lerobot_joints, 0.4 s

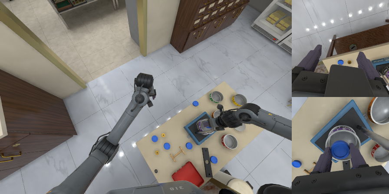R joints 41 86 -83 116 -53 -20 -64, 265 -440 153, 0 0 -100, -4 -100 0, 46. L joints 23 -8 -39 91 21 -115 20, 462 -28 260, 0 0 -100, 0 -100 0, 94. Torso joints 544. Base. Camera 215 -6 911, 36 -4 -93, -11 -99 0
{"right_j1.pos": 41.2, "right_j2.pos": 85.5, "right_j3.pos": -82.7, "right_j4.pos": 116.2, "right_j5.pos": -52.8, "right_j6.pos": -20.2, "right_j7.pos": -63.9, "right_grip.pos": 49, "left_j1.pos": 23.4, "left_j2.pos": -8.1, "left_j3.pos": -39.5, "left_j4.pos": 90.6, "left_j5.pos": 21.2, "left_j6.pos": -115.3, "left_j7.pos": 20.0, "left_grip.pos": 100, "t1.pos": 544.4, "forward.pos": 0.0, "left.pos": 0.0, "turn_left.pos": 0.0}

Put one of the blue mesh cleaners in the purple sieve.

{"right_j1.pos": 37.6, "right_j2.pos": 83.2, "right_j3.pos": -84.9, "right_j4.pos": 111.3, "right_j5.pos": -46.2, "right_j6.pos": -20.7, "right_j7.pos": -68.0, "right_grip.pos": 39, "left_j1.pos": 23.4, "left_j2.pos": -8.1, "left_j3.pos": -39.5, "left_j4.pos": 90.6, "left_j5.pos": 21.2, "left_j6.pos": -115.3, "left_j7.pos": 20.1, "left_grip.pos": 100, "t1.pos": 544.4, "forward.pos": 0.1, "left.pos": 0.0, "turn_left.pos": 0.0}
